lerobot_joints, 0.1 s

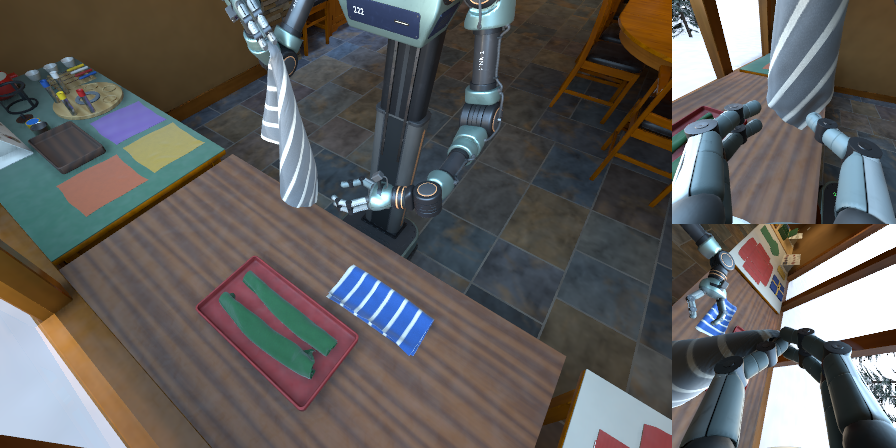R joints 28 10 129 70 -95 6, 482 -60 1407, 34 87 -36, 52 14 84, 0, tips 0 -4 143, 12 4 145, -12 5 145. L joints -3 17 87 94 -72 -2, 464 128 1051, 29 -92 -25, -95 -30 0, 49, tips 0 34 146, 12 -33 147, -12 -33 147. Torso joints 931. Base. Camera 981 510 1724, -49 -38 -78, -61 79 0
{"right_j1.pos": 28.2, "right_j2.pos": 10.0, "right_j3.pos": 128.7, "right_j4.pos": 70.4, "right_j5.pos": -95.4, "right_j6.pos": 6.0, "right_grip.pos": 0, "right_thumb_x.pos": 0.0, "right_thumb_y.pos": -4.1, "right_thumb_z.pos": 142.9, "right_index_x.pos": 11.5, "right_index_y.pos": 3.6, "right_index_z.pos": 144.7, "right_middle_x.pos": -11.5, "right_middle_y.pos": 4.9, "right_middle_z.pos": 145.2, "left_j1.pos": -3.3, "left_j2.pos": 16.9, "left_j3.pos": 87.0, "left_j4.pos": 93.8, "left_j5.pos": -72.3, "left_j6.pos": -2.2, "left_grip.pos": 39, "left_thumb_x.pos": 0.0, "left_thumb_y.pos": 33.8, "left_thumb_z.pos": 145.9, "left_index_x.pos": 11.5, "left_index_y.pos": -32.9, "left_index_z.pos": 147.1, "left_middle_x.pos": -11.5, "left_middle_y.pos": -32.5, "left_middle_z.pos": 147.0, "t1.pos": 930.7, "forward.pos": 0.0, "left.pos": 0.0, "turn_left.pos": 0.0}

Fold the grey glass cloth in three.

{"right_j1.pos": 28.8, "right_j2.pos": 10.2, "right_j3.pos": 128.1, "right_j4.pos": 71.4, "right_j5.pos": -95.6, "right_j6.pos": -3.1, "right_grip.pos": 0, "right_thumb_x.pos": 0.0, "right_thumb_y.pos": 9.8, "right_thumb_z.pos": 134.3, "right_index_x.pos": 11.5, "right_index_y.pos": -6.9, "right_index_z.pos": 138.9, "right_middle_x.pos": -11.5, "right_middle_y.pos": -8.2, "right_middle_z.pos": 138.5, "left_j1.pos": -3.3, "left_j2.pos": 16.9, "left_j3.pos": 87.0, "left_j4.pos": 93.9, "left_j5.pos": -72.3, "left_j6.pos": -2.2, "left_grip.pos": 39, "left_thumb_x.pos": 0.0, "left_thumb_y.pos": 34.1, "left_thumb_z.pos": 145.9, "left_index_x.pos": 11.5, "left_index_y.pos": -33.3, "left_index_z.pos": 147.1, "left_middle_x.pos": -11.5, "left_middle_y.pos": -32.1, "left_middle_z.pos": 147.0, "t1.pos": 930.7, "forward.pos": -0.1, "left.pos": 0.0, "turn_left.pos": 0.0}
